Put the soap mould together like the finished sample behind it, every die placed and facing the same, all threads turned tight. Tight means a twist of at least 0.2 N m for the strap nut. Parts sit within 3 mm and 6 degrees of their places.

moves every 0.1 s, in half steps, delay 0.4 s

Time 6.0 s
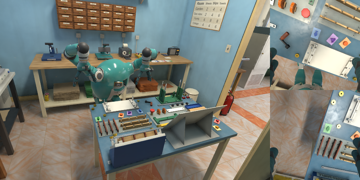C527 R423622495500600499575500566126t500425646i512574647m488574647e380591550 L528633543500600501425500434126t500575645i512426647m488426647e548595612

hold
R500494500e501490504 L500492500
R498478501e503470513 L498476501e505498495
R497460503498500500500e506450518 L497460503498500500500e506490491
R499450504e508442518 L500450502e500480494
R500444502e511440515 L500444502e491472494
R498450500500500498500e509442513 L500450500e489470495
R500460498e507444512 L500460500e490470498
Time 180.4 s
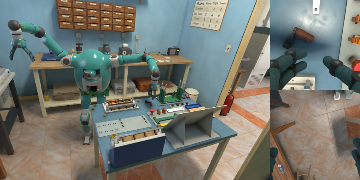C527 R295605538500600499599500517126t500425646i512574647m488574647e294567611 L557680565499600501535501406027t500523646i512479647m488479646e537607635

L507538502
L499516498
hold
hold
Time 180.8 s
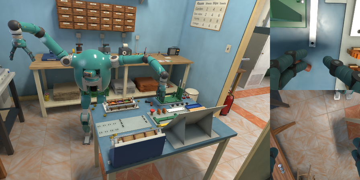C527 R295605538500600499599500517126t500425646i512574647m488574647e294567611 L576688571500600501534501406027t500523646i512479647m488479646e538611632

L505522509
L509542516
L509550514
L505546509498500501500
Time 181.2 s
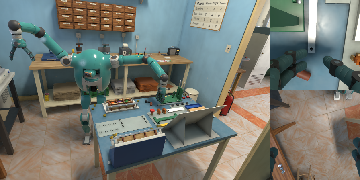C527 R295605538500600499599500517126t500425646i512574647m488574647e294567611 L576691571500600501534500406027t500523646i512479647m488479646e538611631

L501536504
L501524502
L500512500
L500504500
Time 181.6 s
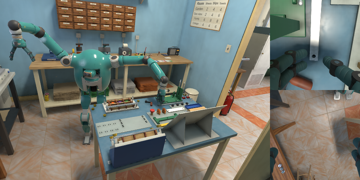C527 R295605538500600499599500517126t500425646i512574647m488574647e294567611 L577698573500600500534500406027t500523646i512479647m488479646e538613630

hold
Lt500496500i500504500m500503500
Lt500495500m500504500
Lt500495500
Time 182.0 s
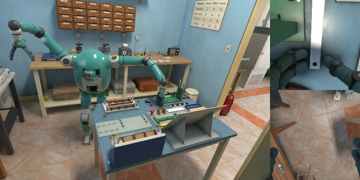C527 R295605538500600499599500517126t500425646i512574647m488574647e294567611 L578704574500600500534500406027t500523646i512479646m488479646e538615629

Lt500495500i500504500m500504500
Lt500495500i500504500m500504500
Lt500495500i500504500m500504500
Lt500499500i500504500m500504500
Lt500494498i500504499m500504499
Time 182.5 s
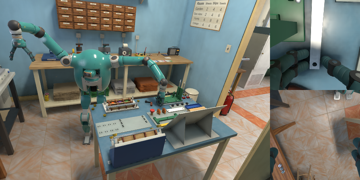C527 R295605538500600499599500517126t500425646i512574647m488574647e294567611 L578704574500600499534499406019t500518646i512482646m488482646e538615629

Lt500482492i500512495m500512495
Lt500472485i500519491m500519491
Lt500470483i500522490m500521490
Lm500522490
Li500522490
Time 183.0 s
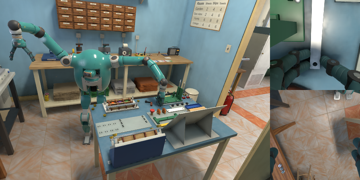C527 R295605538500600499599500517126t500425646i512574647m488574647e294567611 L578704574500600499534499406014t500516646i512485646m488485646e538615630

hold
hold
L496494495500496500500
L492488488500494500500
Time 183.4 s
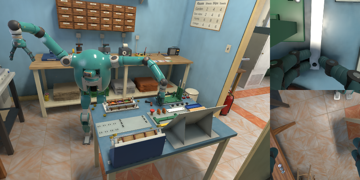C527 R295605538500600499599500517126t500425646i512574647m488574647e294567611 L578704574500600499534500406012t500514645i512485646m488486646e538615629

L487482477500490500500
L482484468500486500500
L479488465500486500500
L475490466500488500500
L467492468500492500500
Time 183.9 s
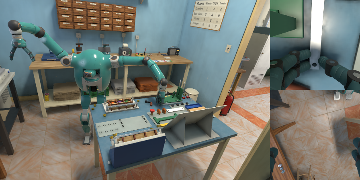C527 R295605538500600499599500517126t500425646i512574647m488574647e294567611 L577702572500600500537500407012t500514645i512485646m488485646e538615629

L457494469500494500500
L450496467
L448500468500498500500
L449500470e493492483
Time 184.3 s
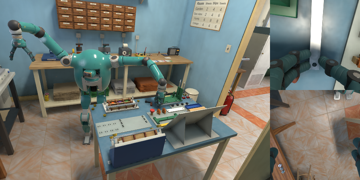C527 R295605538500600499599500517126t500425646i512574647m488574647e294567611 L570700564500600500546500411012t500514645i512485646m488485646e537614625

L452500473500498500500
L462502478
L475508487
L482512491
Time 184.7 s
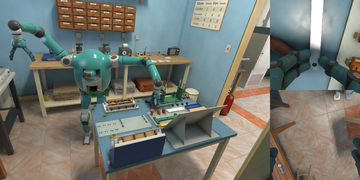C527 R295605538500600499599500517126t500425646i512574647m488574647e294567611 L561699558500600500548500412012t500514645i512485646m488485646e537614624

L488516495
L491516497
L492514496
L496510499
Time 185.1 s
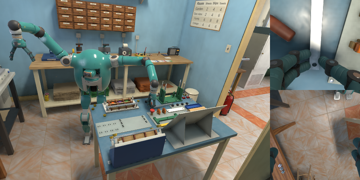C527 R295605538500600499599500517126t500425646i512574647m488574647e293566611 L553700554500600499548500413012t500514645i512485646m488485646e536613621

hold
hold
Lt500485494i500512496m500512496
Lt500499500i500501500m500501500
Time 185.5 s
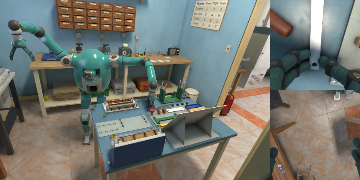C527 R295605538500600499599500517126t500425646i512574647m488574647e293566611 L551704553500600500548500412012t500514645i512485646m488485646e535614619

Lt500501500i500499500m500499500
L500502500t500502500i500497500m500497500
Lt500503500i500496500m500496500
Lt500503500i500496500m500496500
Lt500504499i500496500m500496500
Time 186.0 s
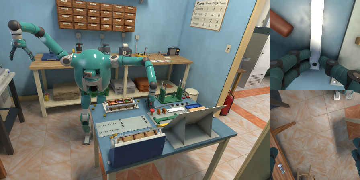C527 R295605538500600499599500517126t500425646i512574647m488574647e293566611 L551704553500600500548500413013t500515645i512485646m488485646e536615619

Li500496500m500496500
hold
Li500497500m500497500
L500488500t500499500
L500466500i500498501
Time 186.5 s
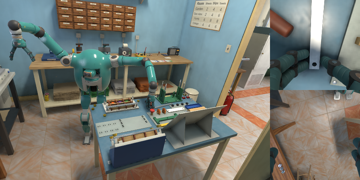C527 R295605538500600499599500517126t500425646i512574647m488574647e293566611 L551704553500600500548500413020t500519645i512481646m488481646e536615619

L504438501t500500501i500500501m500500501
L508414506t500502501
L533420519
L574454542
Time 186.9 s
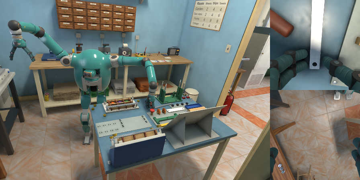C527 R295605538500600499599500517126t500425646i512574647m488574647e293566611 L551702553500600500548500413025t500520644i512478646m488478646e536613620

L601482556
L611496562502498499500
L591508551
L554524531
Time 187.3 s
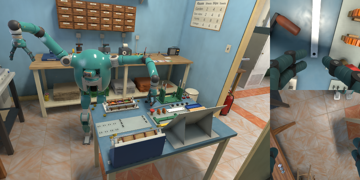C527 R295605538500600499599500517126t500425646i512574647m488574647e293566611 L557686556500600499548499412026t500522645i512478647m488478647e536609626

L525526513
L510514505
hold
hold
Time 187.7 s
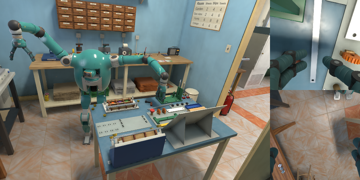C527 R295605538500600499599500517126t500425646i512574647m488574647e293566611 L578686568500600500549500413026t500522645i512478647m488478647e537612628

hold
hold
L499500498
hold
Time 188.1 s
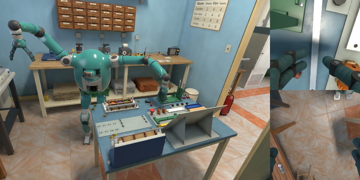C527 R295605538500600499599500517126t500425646i512574647m488574647e293566611 L580689569500600500549500413026t500522645i512478647m488478647e537612627

L499502498
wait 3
L500526500
L498550501e499512484
L498558501
